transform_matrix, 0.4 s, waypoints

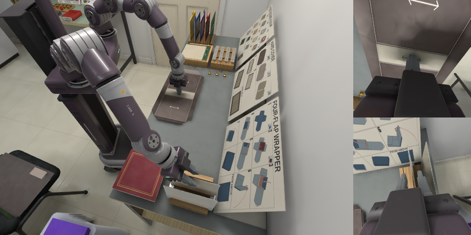R 525 -583 1001, 60 -17 -78, -27 -96 0, 30. L 470 -4 835, 3 0 -100, -96 27 -3, 0. Base. Camera 495 -797 1604, -4 61 -79, 100 2 -3
right matrix: 0.755 -0.269 0.598 0.525 -0.211 -0.963 -0.166 -0.583 0.621 -0.001 -0.784 1.001; gripper: 0.030
left matrix: -0.272 -0.962 0.033 0.470 -0.962 0.272 -0.004 -0.004 -0.005 -0.033 -0.999 0.835; gripper: 0.000
base: 0.000 0.000 0.000

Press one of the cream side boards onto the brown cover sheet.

right matrix: 0.755 -0.270 0.597 0.526 -0.212 -0.963 -0.166 -0.583 0.620 -0.001 -0.785 1.000; gripper: 0.000
left matrix: -0.271 -0.962 0.032 0.470 -0.963 0.271 -0.002 -0.003 -0.006 -0.032 -0.999 0.825
